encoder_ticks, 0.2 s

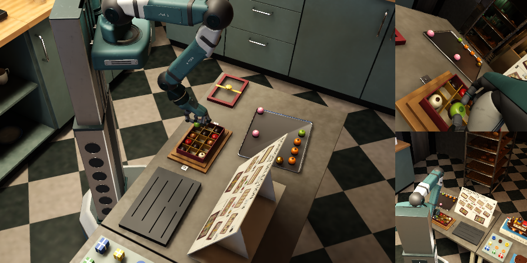R joints 22 77 139 -73 0, 323 -89 68, 1 0 -100, 93 -37 1, 11, tips 18 28 107, 18 65 108, 7 44 66. Torso joints 860. Base. Camera 228 -1265 1231, 6 70 -71, 100 -6 2
2297,2920,3629,1219,2048,11,18,28,107,18,65,108,7,44,66,860,0,0,2048

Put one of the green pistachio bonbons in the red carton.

2297,2946,3605,1218,2047,0,18,31,106,18,61,106,7,44,67,860,0,0,2048
